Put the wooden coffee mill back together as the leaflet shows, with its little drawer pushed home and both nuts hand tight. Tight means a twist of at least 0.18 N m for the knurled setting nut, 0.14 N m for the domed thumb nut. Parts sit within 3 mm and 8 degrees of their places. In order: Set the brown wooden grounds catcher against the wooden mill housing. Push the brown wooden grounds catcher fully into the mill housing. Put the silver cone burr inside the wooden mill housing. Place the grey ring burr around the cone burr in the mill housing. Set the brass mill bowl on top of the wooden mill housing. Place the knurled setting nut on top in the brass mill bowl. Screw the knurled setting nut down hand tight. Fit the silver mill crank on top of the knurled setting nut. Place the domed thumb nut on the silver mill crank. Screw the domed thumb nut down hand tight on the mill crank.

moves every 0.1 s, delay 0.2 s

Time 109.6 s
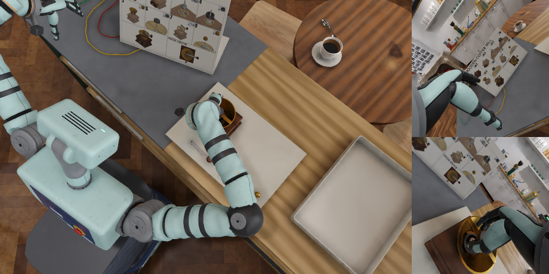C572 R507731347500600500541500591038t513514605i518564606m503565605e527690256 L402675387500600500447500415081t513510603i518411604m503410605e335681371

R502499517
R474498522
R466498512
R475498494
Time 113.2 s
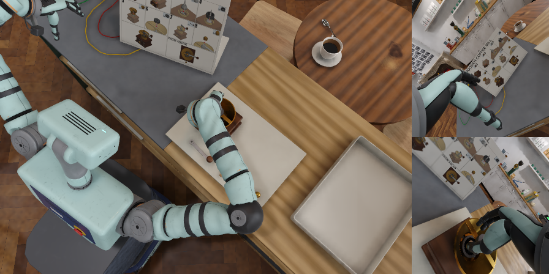C572 R506731349500600500541500591038t513513605i518564606m503564605e527689259 L402675387500600500447500415081t513510603i518411604m503410605e336681371

R524499504e500500503
R502499517
R474498522
R466498512
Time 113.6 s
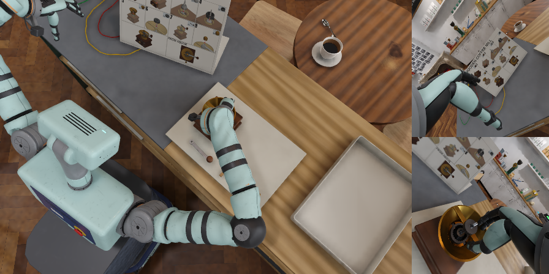C572 R516731346499600500541500591038t513514605i518565606m503565605e528692252 L403675386500600500447500415081t513510603i518411604m503410605e335681371

R475498494
R497498480
R524498476
R533499486
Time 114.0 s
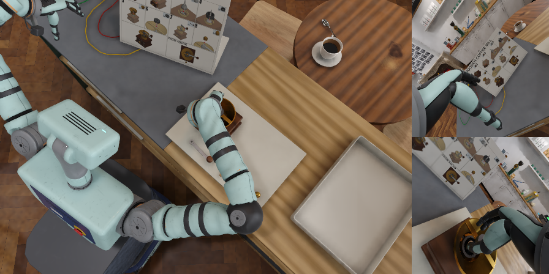C572 R506731349500600500541500591038t512514605i518564606m503564605e526689258 L402675387500600500447500415081t513510603i518411604m503410605e336681371

R525500503
R502499517
R474498522e494487529
R466498512
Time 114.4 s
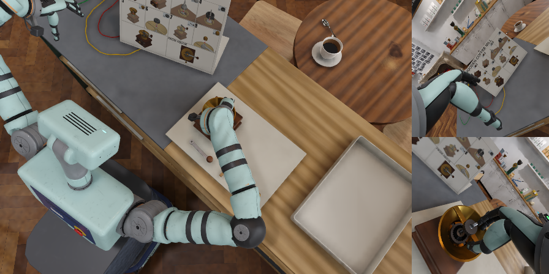C572 R516731345500600500541500591038t512514605i518565606m503565605e528692252 L403675386500600500447500415081t513510603i518411604m503410605e335681371

R475498494
R498499480
R525498476
R533499486
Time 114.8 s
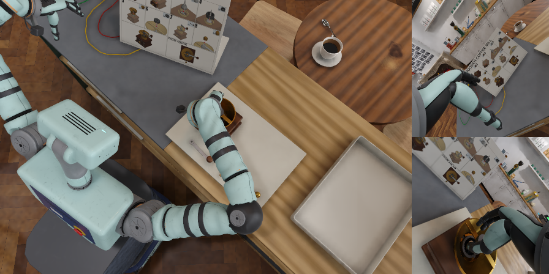C572 R506731349500600500541500591038t512514605i518564606m503564605e526688258 L402675387500600500447500415081t513510603i518411604m503410605e336681371

R524500503
R502499517
R475498522
R466498512
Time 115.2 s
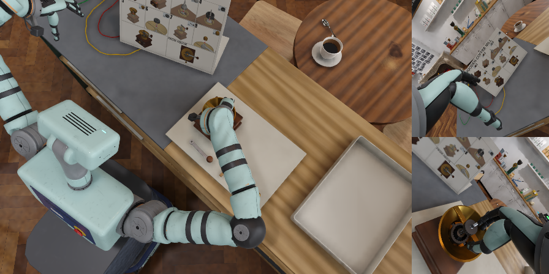C572 R516731345499600500541500591038t512514605i518565606m503565605e528692252 L403675386500600500447500415081t513510603i518411604m503410605e335681371

R474498494t506504500
R497498480
R524498476
R531499484e503508480
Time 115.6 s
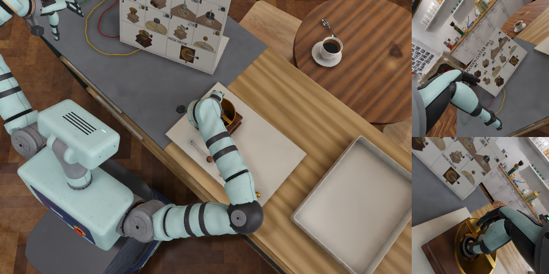C572 R506731349500600500541500591038t512514605i518564606m503564605e526689259 L402675387500600500447500415081t513510603i518411604m503410605e336681371

R519500498
R502499507i499496499
R490499509i500499500
R488500506
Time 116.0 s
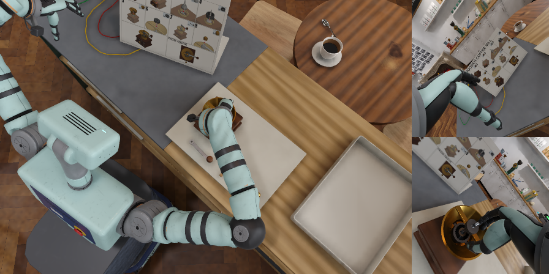C572 R515731344500600500541500591038t513514604i518565606m503565605e528692251 L403675386500600500447500415081t513510603i518411604m503410605e335681371

R494500502
hold
hold
hold
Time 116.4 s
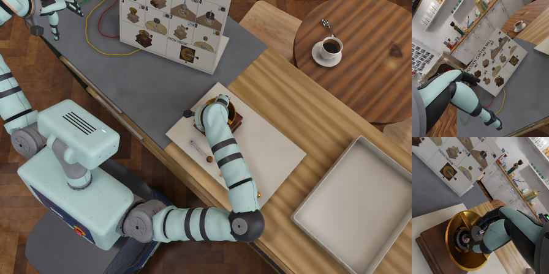C572 R512732347500600500541500591038t513514604i518564606m503564605e527691255 L402675386500600500447500415081t513510603i518411604m503410605e336681371

hold
Rt500502500i500496500m500497500
Rt500504500i500494500m500495500
Rt500504500i500494500m500495500
Rt500504500i500494500m500495500
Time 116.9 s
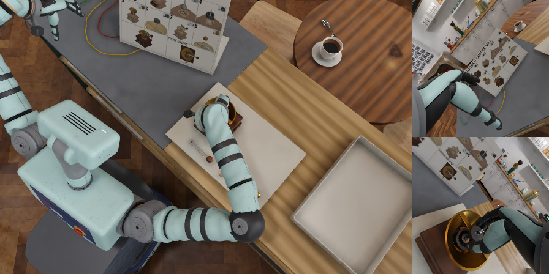C572 R512732347500600500541500591037t513514604i518564606m503564605e527691255 L402675386500600500447500415081t513510603i518411604m503410605e336681371

Rt500504500i500499500m500495500
Rt500504500m500495500
Rt500499500m500497500
Rt500508499i499491498m500498499
